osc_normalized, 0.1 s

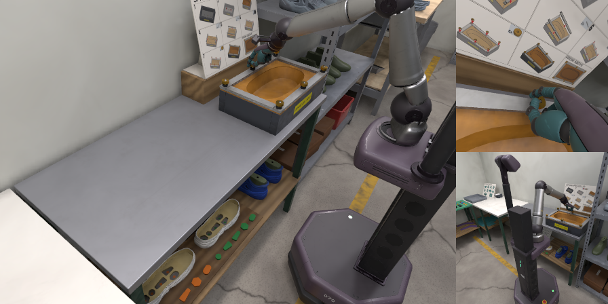R 634 -6 950, 0 0 -100, 87 -49 0, 0, tips 33 78 95, 33 110 121, 5 40 64, -10 38 58, -22 38 54. Base. Camera 58 1066 1509, 42 -64 -64, -81 -59 7

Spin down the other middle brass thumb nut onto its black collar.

[-0.025, -0.030, 0.000, 0.000, 0.000, 0.000, 1.00, 0.000, 0.000, 0.000, 0.000, 0.000, 0.000, 0.000, 0.000, 0.000, 0.000, 0.000, 0.000, 0.000, 0.000, 0.000, 0.000, 0.000, 0.000]
